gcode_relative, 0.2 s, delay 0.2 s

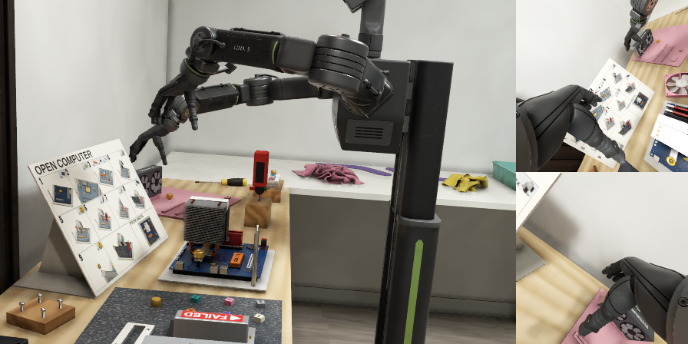R 660 -95 183, 0 2 -100, 100 -6 0, 81, tips 12 -11 103, 18 89 104, 4 90 105, -10 90 102, -24 87 86. L 494 293 351, 0 0 -100, -87 50 0, 81, tips 13 10 103, 18 -89 104, 3 -90 105, -11 -90 102, -24 -88 86. Base. Camera 228 1559 513, 6 -98 -20, -100 -8 6

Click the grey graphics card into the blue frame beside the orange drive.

T1 G91 G1 X0.4 Y0.1 Z-0.3
T2 G91 G1 X0.5 Y0.1 Z-0.2
M100 (base) 10.2 -12.5 0.5
